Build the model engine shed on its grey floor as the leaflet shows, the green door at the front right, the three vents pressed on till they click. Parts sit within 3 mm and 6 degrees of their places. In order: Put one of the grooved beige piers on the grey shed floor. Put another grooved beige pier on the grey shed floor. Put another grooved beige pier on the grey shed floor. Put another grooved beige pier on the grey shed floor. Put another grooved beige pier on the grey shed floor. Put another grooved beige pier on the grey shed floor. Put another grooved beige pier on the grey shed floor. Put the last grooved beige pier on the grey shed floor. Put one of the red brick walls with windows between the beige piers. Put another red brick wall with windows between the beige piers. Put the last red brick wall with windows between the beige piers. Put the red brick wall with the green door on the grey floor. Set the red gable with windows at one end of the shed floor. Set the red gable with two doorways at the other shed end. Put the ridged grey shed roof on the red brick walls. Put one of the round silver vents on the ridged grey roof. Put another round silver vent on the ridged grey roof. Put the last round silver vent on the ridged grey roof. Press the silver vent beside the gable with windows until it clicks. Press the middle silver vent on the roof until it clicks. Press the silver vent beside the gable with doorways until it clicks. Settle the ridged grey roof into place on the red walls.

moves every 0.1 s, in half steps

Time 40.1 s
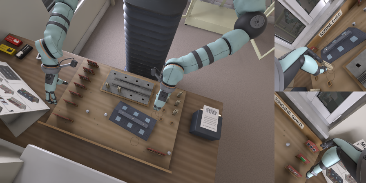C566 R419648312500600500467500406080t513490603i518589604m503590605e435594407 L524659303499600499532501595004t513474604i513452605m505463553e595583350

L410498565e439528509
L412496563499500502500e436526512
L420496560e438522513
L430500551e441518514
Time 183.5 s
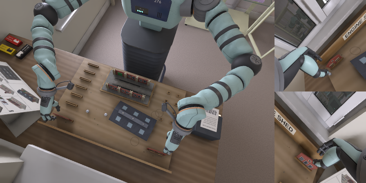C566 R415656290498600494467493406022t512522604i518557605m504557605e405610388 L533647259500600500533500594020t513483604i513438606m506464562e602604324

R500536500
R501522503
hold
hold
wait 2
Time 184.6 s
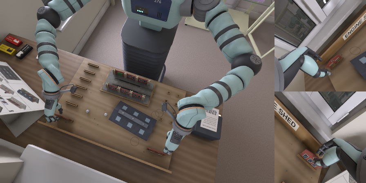C566 R415663290498600493467493406015t513526604i518554605m504554605e406614388 L533647259500600500533500594020t513483604i513438606m506464562e602604324

R500516504t500504500i500495500m500495500
R501508503t500503500i500495500m500495500
Rt500504500i500495500m500495500
Rt500504500i500495500m500495500
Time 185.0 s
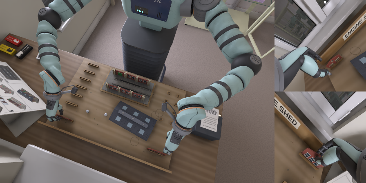C566 R415665291498600493467493406007t513529604i518549605m504548605e406616388 L533647259500600500533500594020t513483604i513438606m506464562e602604324

Rt500504500i500495500m500495500
Rt500504500i500495500m500495500
R499496502i500496500
R499490502t500504499i500497499m500499499
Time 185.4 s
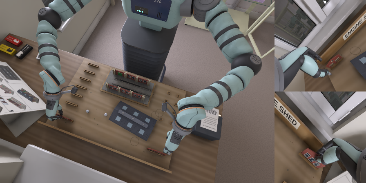C566 R415665291498600493467493406001t513531605i518544606m503544606e406616388 L533647259500600500533500594020t513483604i513438606m506464562e602604324

R501484503t501509496i500495497m500498498
R501478503t501513495i499493497m500497498
R501474503i499494497m500497498
R501480503i499492497m500495498
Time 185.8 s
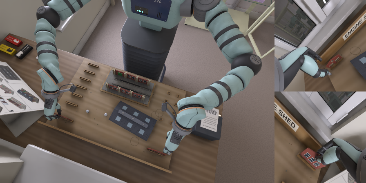C566 R415661290498600493467493406000t513533604i517544605m503544605e406614388 L533647259500600500533500594020t513483604i513438606m506464562e602604324

hold
hold
hold
hold
R502472505500486500500
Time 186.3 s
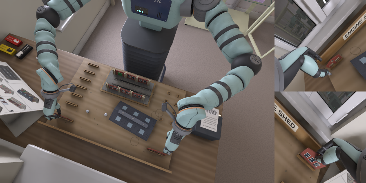C566 R415660291498600493468493405000t513533604i518544605m503544605e406614388 L533648259500600500533500594020t513483604i513438606m506464562e602604324

R505446508500474500500
R513436516501468498500
R523438525501464498500
R534452536499464497500
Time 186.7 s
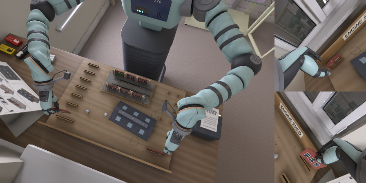C566 R419647294500600493493493400000t513533604i518544605m503544605e402608392 L533647259500600500533500594020t513483604i513438606m506464562e602604324

R543466544499464497500
R548480548501462498500e485490524
R552490549501462496500
R551496551501464496500
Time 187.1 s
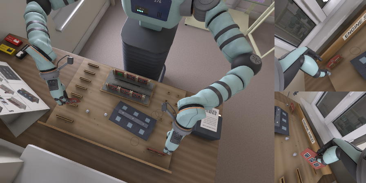C566 R429644305504600493521493402000t513533604i518544605m503544605e398606399 L533647259500600500533500594020t513483604i513438606m506464562e602604324

R551498551501464496500
R551498551501464496500
R553500552503462499500
R553498552501462498500
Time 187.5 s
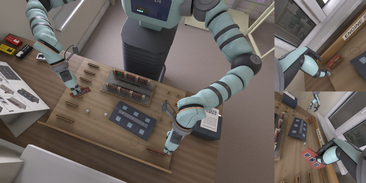C566 R441644315506600495547493412000t513533604i518544605m503544605e395607403 L532648259500600500533500594020t513483604i513438606m506464562e602604324

R551498551501464496500
R551498551501464496500
R551498551501462498500
R551498551501462498500
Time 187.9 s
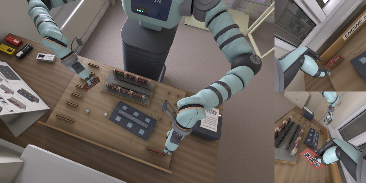C566 R452644326509600497569492429000t513533604i518544605m503544605e394608406 L532647259500600500533500594020t513483604i513438606m506464562e602604324

R553500552503464497500
R554500550503464497500
R552498549501464498500
R550498549501464498500
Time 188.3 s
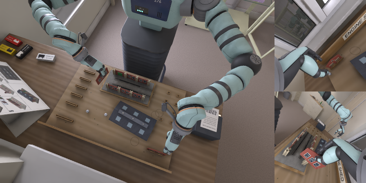C566 R463644337510599500586491450000t513533604i518544605m503544605e395610406 L533648259500600500533500594020t513483604i513438606m506464562e602604324

R546500547501466498500
R532510533501472498500
R517520517501480498500
R508518507503488499500
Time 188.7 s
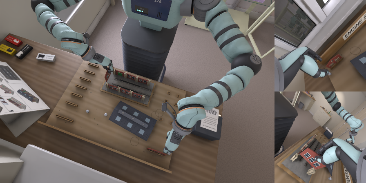C566 R469647343511599503594490467000t513533604i518544605m503544605e396613404 L533648259500600500533500594020t513483604i513438606m506464562e602604324

R501512503
hold
hold
hold
hold
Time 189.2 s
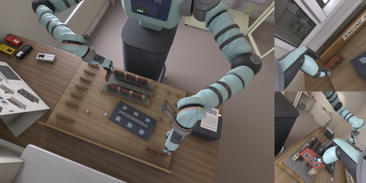C566 R469648343511599504594491468000t513533604i518544605m503544605e397614403 L533648259500600500533500594020t513483604i513438606m506464562e602604324

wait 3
R501498503
R501500503499500497500
R501502503
R499504502
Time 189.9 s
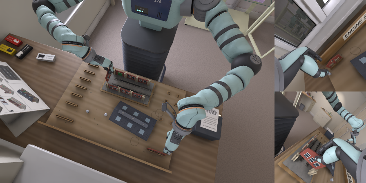C566 R470649343512599503594489468000t513533604i518544605m503544605e397615404 L533648259500600500533500594020t513483604i513438606m506464562e602604324

R500504500
R501502498
R500506500
R499508502
